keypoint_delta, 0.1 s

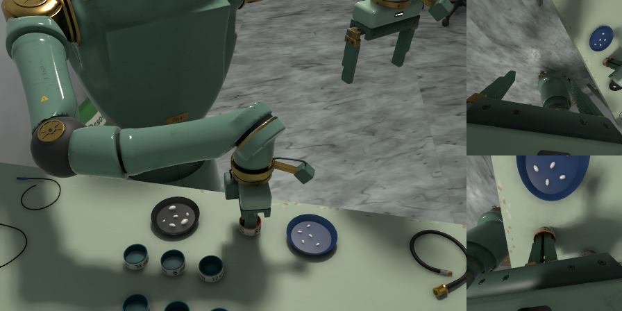R 30 603 502, 0 100 0, 10 0 -99, 4. L 252 390 681, 0 100 0, -87 0 -49, 110. Camera 1400, 0 66 75, 100 0 0

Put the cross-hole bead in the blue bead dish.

R500498500500499504501499495 L500500500
